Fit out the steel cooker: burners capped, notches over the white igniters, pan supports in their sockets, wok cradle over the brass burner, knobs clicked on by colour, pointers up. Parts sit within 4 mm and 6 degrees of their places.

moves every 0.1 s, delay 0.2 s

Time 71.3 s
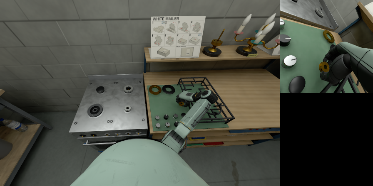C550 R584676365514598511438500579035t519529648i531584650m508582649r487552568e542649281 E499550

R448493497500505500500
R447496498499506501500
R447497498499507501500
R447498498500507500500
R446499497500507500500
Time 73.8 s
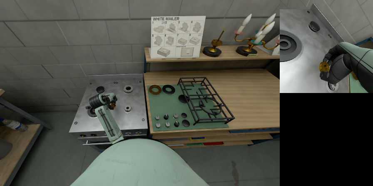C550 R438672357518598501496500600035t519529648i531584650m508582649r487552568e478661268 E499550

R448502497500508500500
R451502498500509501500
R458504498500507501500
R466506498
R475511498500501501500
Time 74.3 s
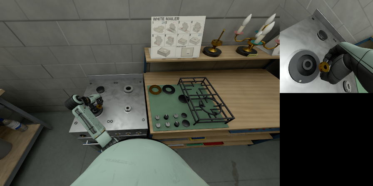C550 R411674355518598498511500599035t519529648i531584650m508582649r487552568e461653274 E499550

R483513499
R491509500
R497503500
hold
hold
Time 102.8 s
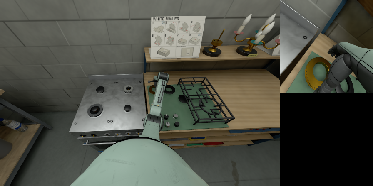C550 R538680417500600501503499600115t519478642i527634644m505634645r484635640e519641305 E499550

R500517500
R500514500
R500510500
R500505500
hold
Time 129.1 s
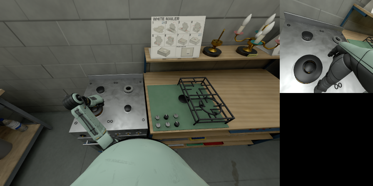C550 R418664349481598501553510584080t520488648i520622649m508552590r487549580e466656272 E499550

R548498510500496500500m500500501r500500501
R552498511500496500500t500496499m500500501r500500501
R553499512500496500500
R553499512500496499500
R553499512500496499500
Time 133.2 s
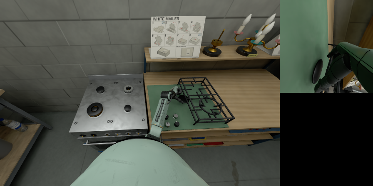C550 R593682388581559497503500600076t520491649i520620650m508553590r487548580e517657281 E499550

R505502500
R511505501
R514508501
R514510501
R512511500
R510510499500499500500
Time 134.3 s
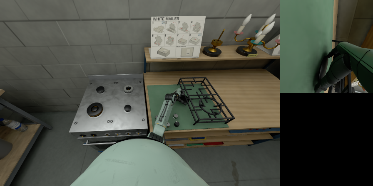C550 R602690389581559498503500600076t520491649i520620650m508553590r487548580e520656282 E499550

Rt500502500i499500500
Rt500506500i500496500
Rt500508500i500493500
Rt500510500i500491500
R500500500t499500500i500497500
Rt500507501i500495501m500500498r500500499
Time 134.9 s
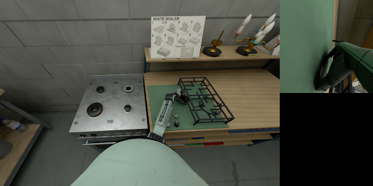C550 R602690389581559498503500600066t520498649i520613650m508553590r487548580e520656282 E499550

Rt500518502i501484502m500499496r500500496
Rt501527501i501476502
R499500500m500500496r500500496
R496499501t501526500i502474500m500500496r500500497
R493499502i502474500m500500496r500500497
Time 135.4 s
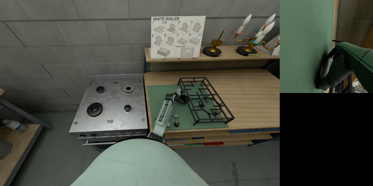C550 R602690389581559498503500600063t520500649i519612651m508552585r487549575e520656282 E499550

R491498502m500500496r500501497
R489498502t500527500i501476500m500500496r500501497
R487498503
R485499503m500501497r500501497
R484499503
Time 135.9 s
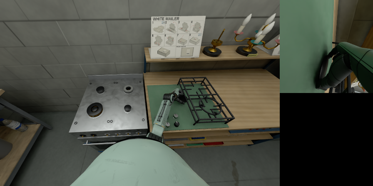C550 R596689390581559498503500600063t520500649i520612650m508552579r487550571e518656282 E499550

R484499503
R484499503i501475501m500501498r500501498
R484499503
R483499504
R484499504
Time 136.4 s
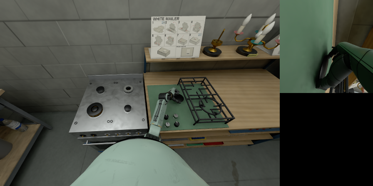C550 R587689392581559498502500600064t520500649i520612650m508554575r487551567e515657281 E499550

R485498503
R488498502
R493499501
hold
hold
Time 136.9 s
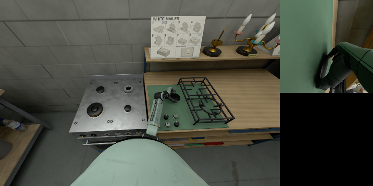C550 R581689393581559498503500600064t520500649i520612650m508554575r487551567e513658281 E499550

hold
Rt500517501i501483501
Rt500504501i500496501
Rt500499500i500501500
hold
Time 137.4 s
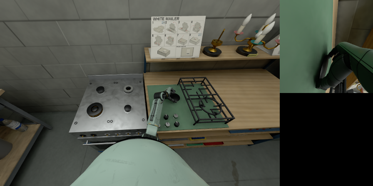C550 R581689393581559498503500600065t521499649i520613651m508554575r487551567e513658281 E499550

Rt499500500
Rt499500500i500501500
Rt500497500i500503500
Rt499492499i499508499m500499505r500498505
Rm500498509r500497507
Ri500503499m500499510r500497508
Rt500499500m500500507r500499507
Rm500500505r500500505
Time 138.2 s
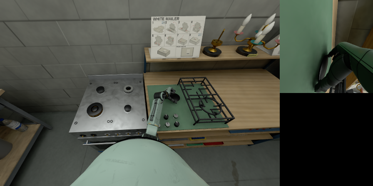C550 R581689393581559498503500600078t519490648i519622649m508552582r487549573e513657282 E499550

Rm500500503
Rm500500502
Rr500500501
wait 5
R499498500
R495492500
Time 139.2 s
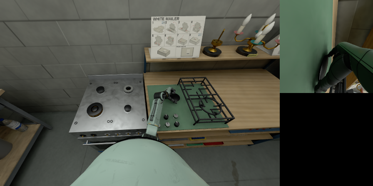C550 R581689393581559498503500600078t520490648i520622649m508552589r487548580e513658282 E499550

R490487500
R486485501
R487486501500501501500
R496485500500501504500
R506485499501501508500
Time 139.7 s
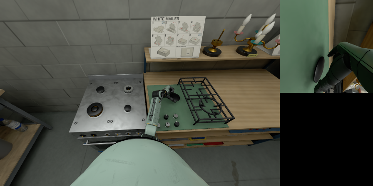C550 R576683393581559498503500600078t520490648i520622649m508552589r487548580e511658282 E499550

R509490499501501512500
R507494500501501516500
R506496500502502518500
R506496500502502518500
R506497500502501518500
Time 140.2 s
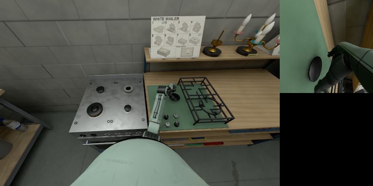C550 R578679393564577498505499600078t520490648i520622649m508552589r487548580e516655286 E499550

R507497500502501518500
R507498499501502518500
R507498499501502518500
R508499499502502518500
R508498499502501518500
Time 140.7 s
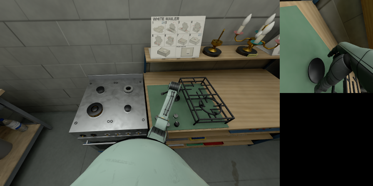C550 R580678393535594498508499600078t520490648i520622649m508552589r487548580e526650290 E499550

R508499499502501517500
R508499500502502516500
R506499500501501514500
R504499499501501510500
hold
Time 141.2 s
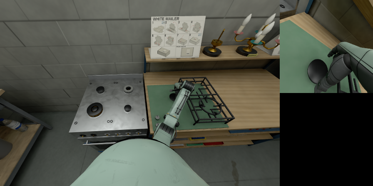C550 R583678393503600501511499599078t520490648i520622649m508552589r487548580e536644293 E499550

R500500499500500501500
R500500500
hold
hold
hold
hold
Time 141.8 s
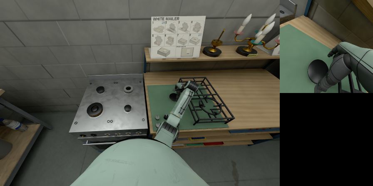C550 R584678392500600501512499599078t520490648i520622649m508552589r487548580e537644293 E499550

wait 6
Ri502501500m500500506
Rt500499499i505502500m499508529
Rt500498499i508503500m498537552
Rt500497499i508502500m502566549
Ri503498501m504556528
Rm500537506
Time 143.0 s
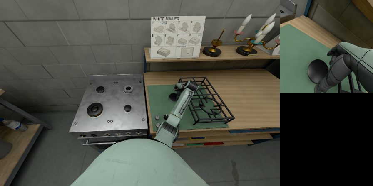C550 R584678392501600501512499599092t520489647i528627648m508572634r487548580e537644293 E499550

Rm500516500
hold
hold
R499502501t500505502i500495501m499496500
R498505502t500509502i500496501m499498500
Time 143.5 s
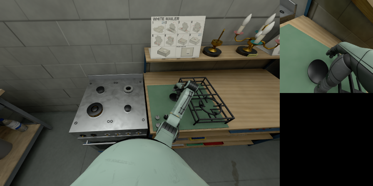C550 R584678392501600501512499599115t519487647i531625649m509625650r487548580e537644293 E499550

Rt500513503i500494502m500495501r500501498
R499501500t500501500i500499500m500498500r500501500
Rm500498500r500500501
hold
R500501500
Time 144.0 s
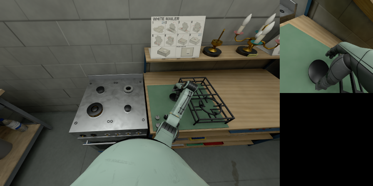C550 R583679393501600501512499599107t520494649i531619650m508620650r487549579e537644293 E499550

R501508500
R502515501
R501518500
R500517500t500502500i500499500m500498500
R500514500t500505500i500495500m500495500
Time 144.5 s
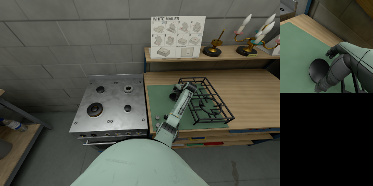C550 R584684393500600501512499599109t520492649i531620650m508620650r487548580e537644292 E499550

R500510500t500508500i500492500m500492500
R500505500t500510500i500490500m500490500
Rt500501500i500499500m500499500
Rt500513502i500498501m500495500r500500498
Rt501526501i499490501m500490500r500500496
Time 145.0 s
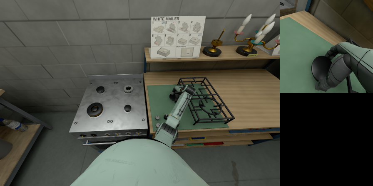C550 R584689393501600502512498599096t520498648i531612650m508614650r487548580e537645292 E499550

Rt501536499i499485501m500484499
R500501501t501535499i499485501r500500496
R500494501t501536498i499482501m500484499r500500497
R500485501r500500497
R500477501t502535498r500501497
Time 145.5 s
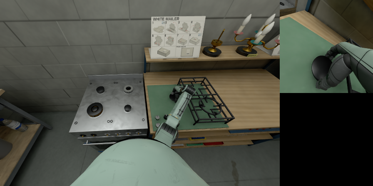C550 R584688393500600501512499599092t519501649i531613650m508612650r487548574e537645292 E499550

R500476500m500483499r500501497
R500485499
Rr500501497
R500499500
hold
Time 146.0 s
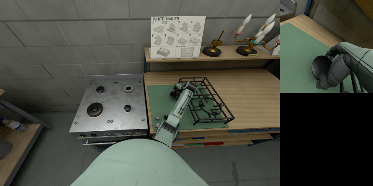C550 R584680393501600501512499599092t519501649i531613650m508612650r487550570e537644293 E499550

Rr500502498
hold
hold
R500498500
hold
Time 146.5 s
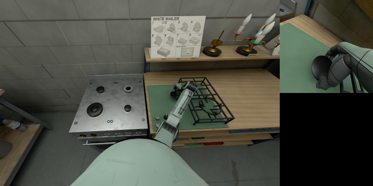C550 R584680393501600501512499599092t519501649i531613650m508612650r487552567e537644293 E499550

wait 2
R488495502
R475491504
R461488507
R453487509
R448488510
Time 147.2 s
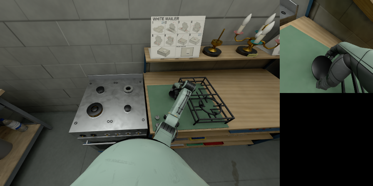C550 R574677395501600501512499599092t519501649i531613650m508612650r487552567e532646293 E499550

R447491511
R447494511
R447496511
R446497510
R447496510
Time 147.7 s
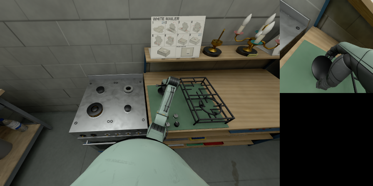C550 R548674400501600501512499599092t519501649i531613650m508612650r487552567e519649294 E499550

R447497510500500501500
R447498511
R446499511
R446499511
R447499510
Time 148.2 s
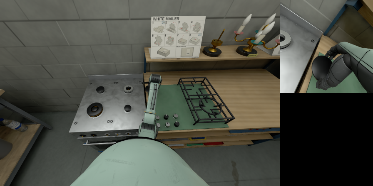C550 R519673406500600501512499599092t519501649i531613650m508612650r487552567e507650297 E499550

R447500510
R447501511
R448501511
R452502509
R458502508
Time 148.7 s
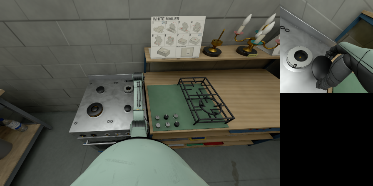C550 R489674412500600501512499599092t520501649i531613650m508612650r487552567e494647301 E499550

R467504506
R476504504
R487503502
hold
Rt503535499
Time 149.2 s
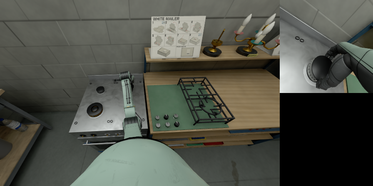C550 R470677415500600501512499599092t520501649i531613650m508612650r487552567e487644303 E499550

hold
hold
hold
hold
R501499500
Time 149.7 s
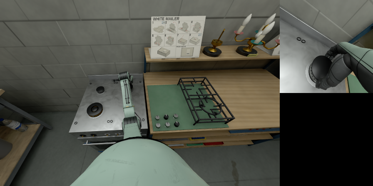C550 R470677415500600501512499599092t521501649i531613650m508611650r487552567e487644303 E499550

hold
hold
hold
R501505500500500499500
R502511500
R502512500
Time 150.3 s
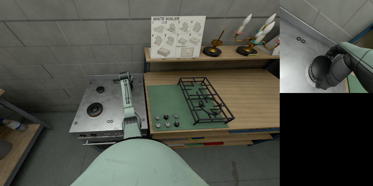C550 R471678416500600501512499599092t521501649i531613650m508611650r487552567e487644303 E499550

R501509500t501535498
hold
hold
R500500500
hold
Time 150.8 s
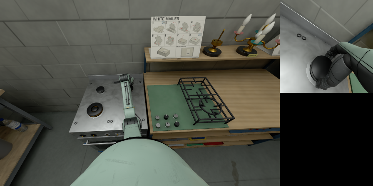C550 R471682416501600501512499599092t521501649i531613650m508612650r487552567e488645302 E499550

R500501500t500526500i499486501m500488500
R500500500t500509501i500495501m500496500
Rt500499500i500501500m500501500
hold
Ri500501500
Rt500500501i500501500m500501500
R500497500t500498500i500503500m500503500
R500484500t500495500i500505500m500507500r500498504
R500469500r500497507
R502456499t499497500m500503500r500497508
